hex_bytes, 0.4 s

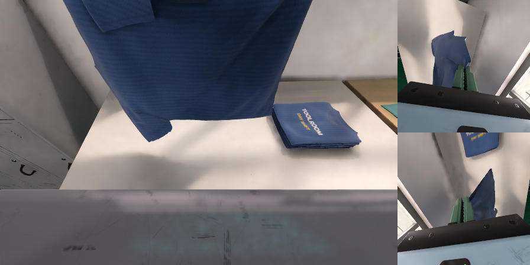R 291 -4 470, 0 93 38, -1 38 -93, 4. L -293 -5 469, 1 93 37, -1 -37 93, 3. Base. Head 0 52. Camera 1432, 0 79 62, 100 0 0

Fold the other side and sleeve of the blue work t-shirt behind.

800800800800800800FC0800800800800800800FA17F97FB7FF800800
